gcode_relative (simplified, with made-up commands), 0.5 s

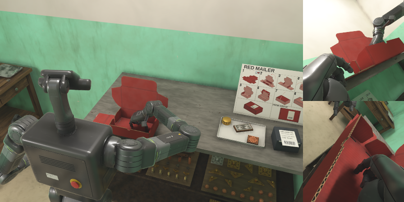R 507 -53 857, 18 -1 -98, 4 100 0, 51, tips 13 2 125, 15 92 125, 6 44 73, -10 41 64, -22 40 58. L 385 216 815, 55 -71 -45, -35 30 -89, 52, tips 15 -1 125, 15 -92 125, 6 -43 74, -10 -40 66, -22 -38 60. Base. Camera -594 -537 1944, 75 28 -60, 33 -95 -3

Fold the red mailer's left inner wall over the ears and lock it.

T1 G91 G1 X-0.3 Y-0.5 Z0.1 A0.0 B0.0 C0.0 S52.5
T2 G91 G1 X0.6 Y-4.3 Z-26.3 A-3.3 B-2.4 C7.9 S51.7
